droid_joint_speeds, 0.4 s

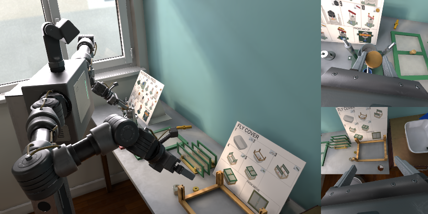R joints 89 80 -76 116 -60 4 -86, 524 -414 383, 55 38 -74, 57 -82 0, 110. L joints 18 104 -114 122 53 -18 -98, 221 617 173, 68 18 -71, 25 -97 0, 46. Torso joints 854. Base. Camera 498 -1289 1002, -2 91 -41, 100 -1 -7

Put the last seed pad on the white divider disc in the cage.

[0.00, 0.00, 0.00, 0.00, 0.00, 0.00, 0.00, 0.00, 0.01, 0.01, 0.05, -0.09, -0.07, 0.01, 0.13, 0.62, 0.000, 0.000, 0.000, 0.000]
